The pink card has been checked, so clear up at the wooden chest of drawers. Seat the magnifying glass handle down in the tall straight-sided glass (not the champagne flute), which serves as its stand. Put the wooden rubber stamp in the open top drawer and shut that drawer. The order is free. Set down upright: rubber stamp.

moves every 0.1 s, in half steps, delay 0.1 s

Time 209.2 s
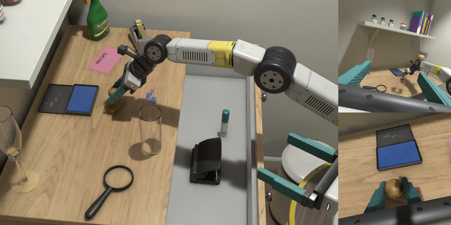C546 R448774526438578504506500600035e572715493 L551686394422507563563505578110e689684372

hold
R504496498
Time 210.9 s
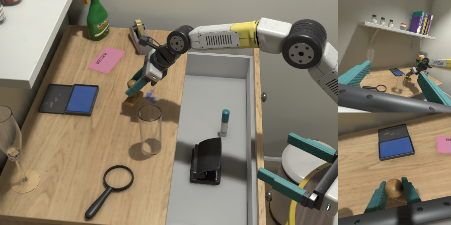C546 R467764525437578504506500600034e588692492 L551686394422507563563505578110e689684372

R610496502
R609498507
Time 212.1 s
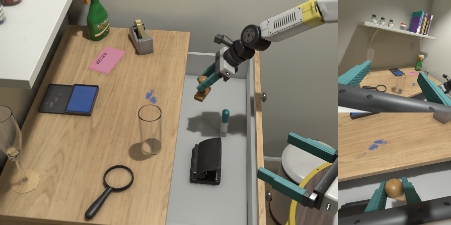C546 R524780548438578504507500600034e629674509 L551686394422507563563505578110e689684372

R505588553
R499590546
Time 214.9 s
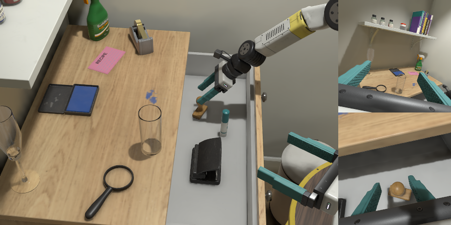C546 R526804562438578505507500600064e627694531 L551686394422507562563505578110e689684372

R555406471499502489460
R571418465499502486460
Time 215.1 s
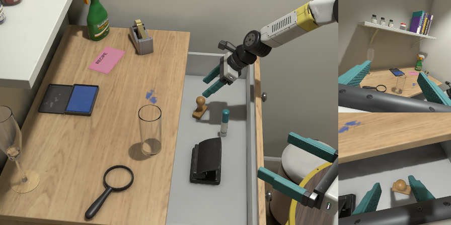C546 R531793559440580505508500600064e628684522 L551686394422507562563505578110e689684372

R584434458497504485460
R593452450499504486460
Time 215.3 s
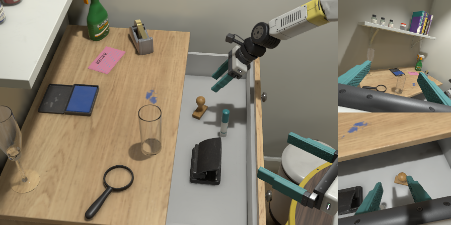C546 R539784555445583505509500600046e632675512 L551686394422507562563505578110e689684372

R600472445499502486465
R603490445497502485500
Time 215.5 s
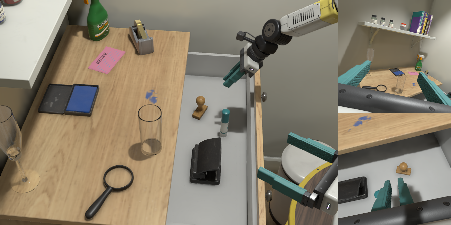C546 R550780549449586506511500599007e637669503 L551686394422507562563505578110e689684372

R604506443497502485500
R601522441497502485500
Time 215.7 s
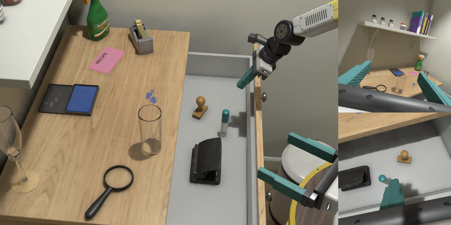C546 R561779544453588506512500599000e643665496 L551686394422507562563505578110e689684372

R598536441497502485500
R591554443497502485500
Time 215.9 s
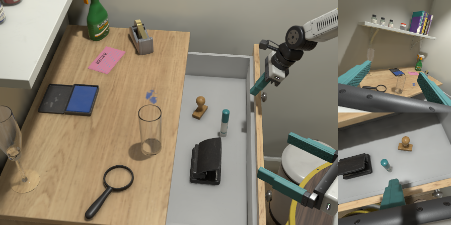C546 R570781539457590506512500599000e648662490 L551686394422507562563505578110e689684372

R575568450499502486500
R546580460500502490500
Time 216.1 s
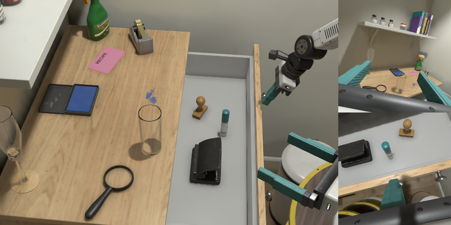C546 R582789531463593505514500599000e651661488 L551686394422507562563505578110e689684372

R517576473499502494500
R490552487
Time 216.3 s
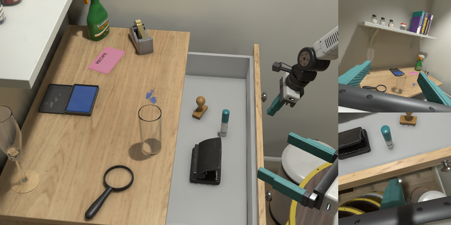C546 R585798527466594505514500599000e649662490 L551686394422507563563505578110e689684372

R473526498
R467508502
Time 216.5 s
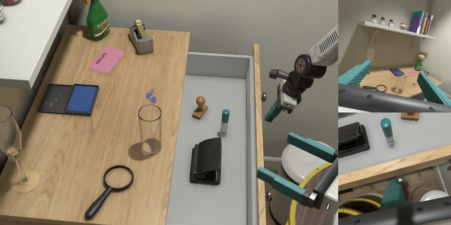C546 R583803527466594505515500599000e645664495 L551686394422507563563505578110e689684372

R469500503e484508513
R467498502500500503500e489508514
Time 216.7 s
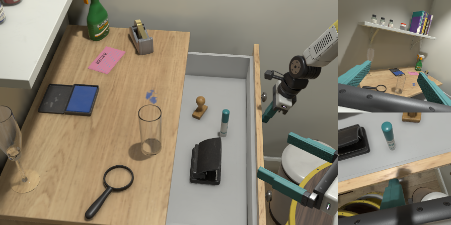C546 R580803527467594505515500599000e642665496 L551686394422507563563505578110e689684372

R461498504e485508511
R469498503e491504508
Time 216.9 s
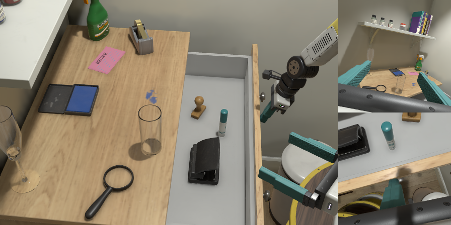C546 R578803527467594505515500599000e641666497 L551686394422507563563505578110e689684372

R483498502502500504500e498502506
hold
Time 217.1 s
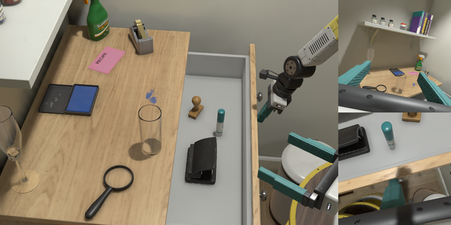C546 R576803527467594505515500599000e640666498 L551686394422507562563505578110e689684372

hold
hold
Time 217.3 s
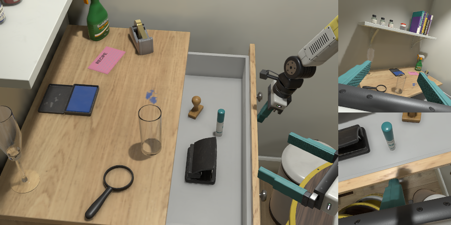C546 R576803527466594505515500599000e640666498 L551686394422507562563505578110e689684372

R469498503501498506500
R447498505502498507500
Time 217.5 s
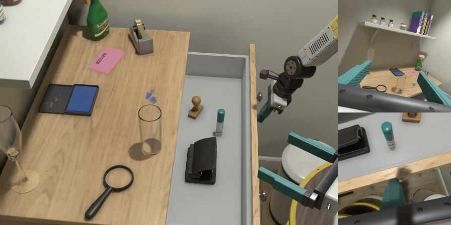C546 R576803527466594505515500599000e640666498 L551686394422507562563505578110e689684372

R424496507504500508500
R410496509502500510500
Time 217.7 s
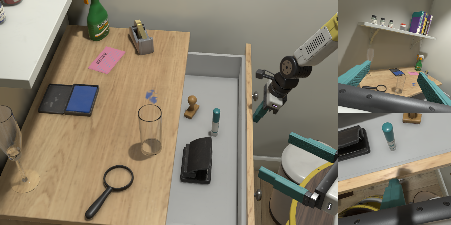C546 R572803528465593505514500599000e638667499 L551686394422507563563505578110e689684372

R401496509501500511500
R399496510503500513500
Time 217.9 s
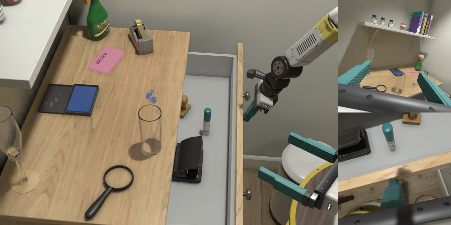C546 R562804529462592505514500599000e633668500 L551686394422507562563505578110e689684372

R399496510503500513500
R397496511503500513500
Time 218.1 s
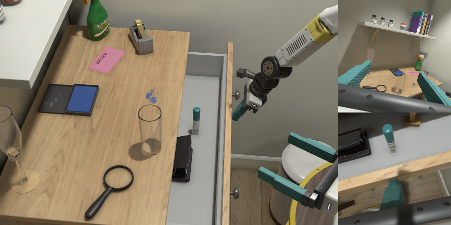C546 R552804530459591506514500599000e628671502 L551686394422507562563505578110e689684372

R397494511504500511500
R399494510504500511500
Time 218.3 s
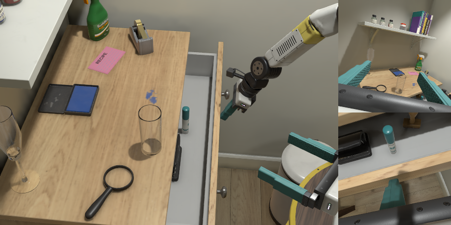C546 R545804531457590506514500599000e623673503 L551686394422507562563505578110e689684372

R399494510503500513500
R401494509501500511500
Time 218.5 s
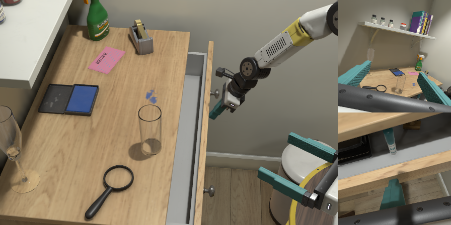C546 R532804532454589507514500599000e617676503 L551686394422507562563505578110e689684372

R409494510501500511500
R416494508504500511500
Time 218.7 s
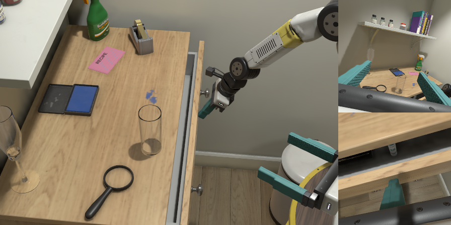C546 R523804533452588507514500599000e611679503 L551686394422507562563505578110e689684372

R428494508502500510500
R438492506501500508500
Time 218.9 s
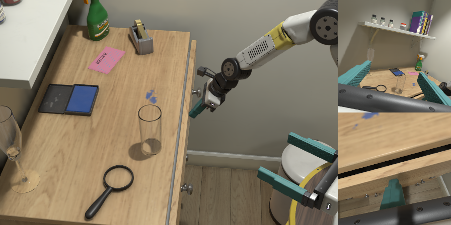C546 R515804534450586507514500599000e607682503 L551686394422507562563505578110e689684372

R452492505502500507500
R461492504
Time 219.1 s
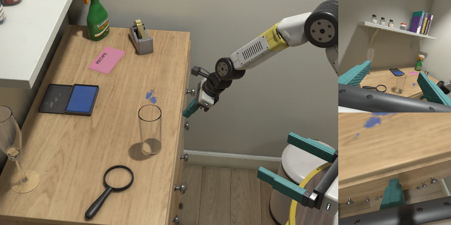C546 R510804534449586507514500599000e604684504 L551686394422507562563505578110e689684372

R470492501
R479492501
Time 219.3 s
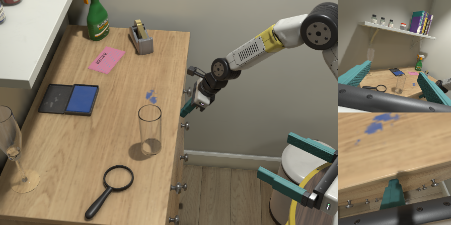C546 R507804535448585507514500599000e601686503 L551686394422507562563505578110e689684372

R486492501501500506500
hold
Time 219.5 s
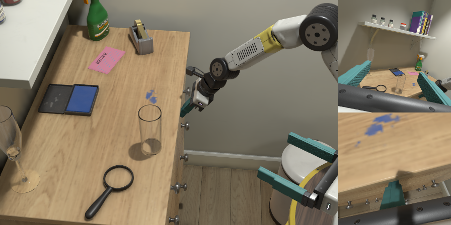C546 R507804535449585507514500599000e600686502 L551686394422507563563505578110e689684372

hold
R520488504 L473490517
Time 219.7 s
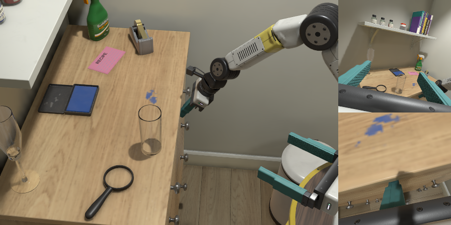C546 R507804535448585507514500599000e601686503 L551686394422507563563505578110e689684372

R553482508502502504540 L444482537496504499500
R580482517500502503540 L427498551483512496500
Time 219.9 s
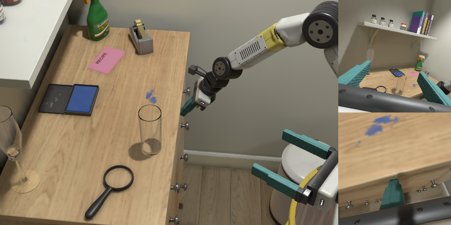C546 R510803535447585508514500599000e603685504 L546685397423508563563505577110e687682372

R581474525499500502540 L419522557469518493500
R577470535500500500540e571478525 L419540560462524492500
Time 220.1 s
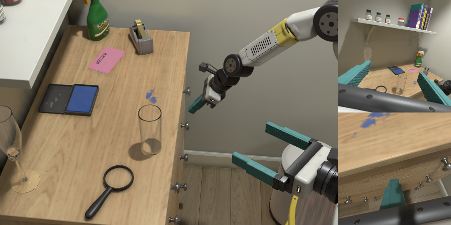C546 R519801538446584508515500599000e610682506 L537685403427515566568510573110e678676369

R571468540500500500540 L420550559458528491500
R568466543500500500540 L421558554455528491500
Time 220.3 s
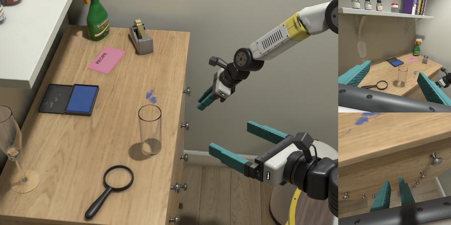C546 R525798541446584508515500599020e618679509 L530689408432525569573516566110e664668368

R564464545498498499540 L423560553456528490500
R557466544498498499540 L427562551456526490500
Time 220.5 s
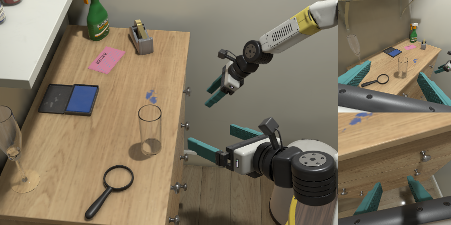C546 R534794547446584508515499599069e626676510 L519697416444543570583525550110e649662369

R545470540500500500531 L428566549456526490500
R526482522 L428568547458528491500
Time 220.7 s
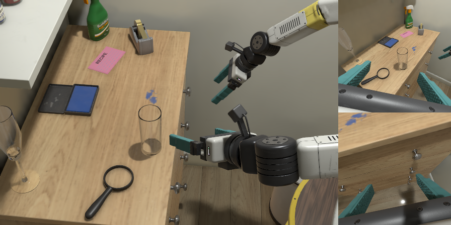C546 R538791551447584508514500599099e631675511 L512703421451554568587528540110e634659372

R509494505 L426568545458528491500
L427570544456528490500
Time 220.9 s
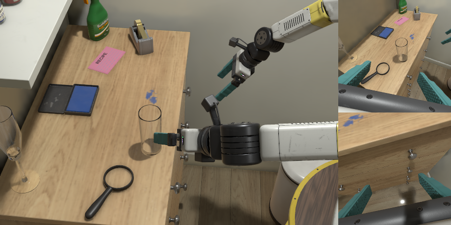C546 R542789554447584508514500599110e634674511 L502712427463570561593530521110e618658374

L432572542455526491500
L433572541457526493500
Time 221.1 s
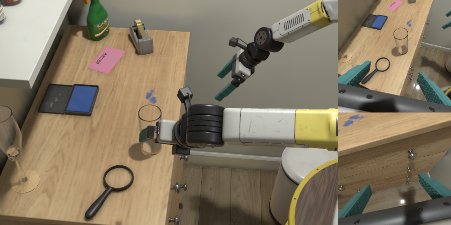C546 R541789554447584508514500599110e634674510 L496718431471579555595529509110e602660378

R503498500 L433574538458528491500
L433576538456528490500
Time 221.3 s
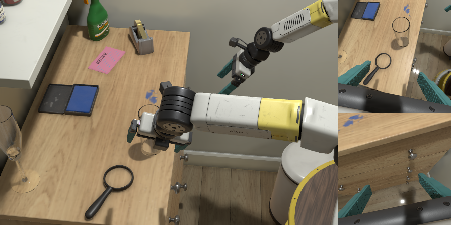C546 R542789554447584508514500599110e634674510 L486729437481590540596525491110e588664383

L434578536455528491500
L435578535455528491500
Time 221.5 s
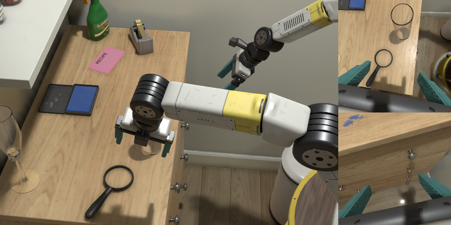C546 R542789554447584508514500599110e634674510 L480735440487595530596519480110e573671392

L438580532458526491500
L442584530465520495500
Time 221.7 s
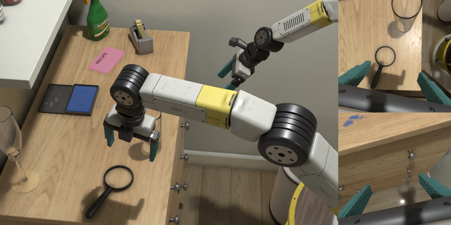C546 R541789554447584508514500599110e634674510 L472744444493599514594511467110e559682403

L449584528477514497500
L463576519488508498500
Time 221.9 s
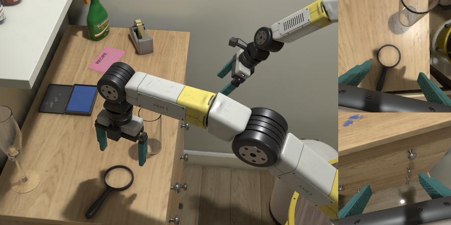C546 R541789554447584508514500599110e634674510 L464756449498600498590501457110e549696413

L478564511
L492534504
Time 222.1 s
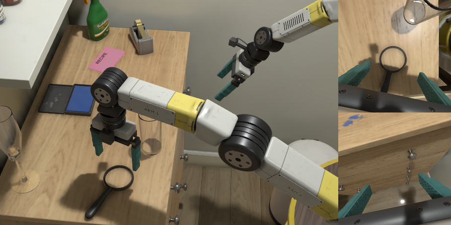C546 R541789554447584508514500599110e634674510 L461763450499600495589499455110e543707419

hold
hold
